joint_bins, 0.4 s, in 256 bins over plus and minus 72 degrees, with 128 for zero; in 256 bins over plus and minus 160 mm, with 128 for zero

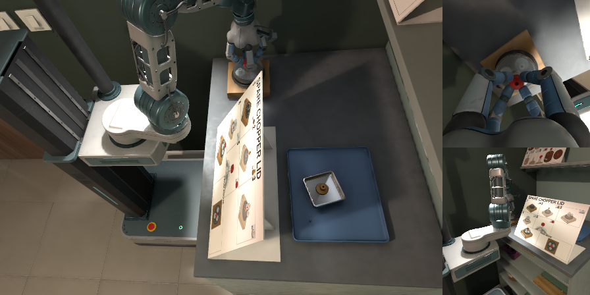R joints 11 -59 7 111 0 62 -144, 448 220 108, 0 0 -100, -98 -21 0, 23, tips 0 -21 157, 22 0 157, 0 22 157, -20 0 158. Torso joints 575. Base. Camera 495 -516 828, -14 48 -86, 99 5 -13

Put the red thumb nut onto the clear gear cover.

124 133 126 130 127 128 172 14 128 128 128 128 128 127 128 127 127 129 128 127 128 128 128 128
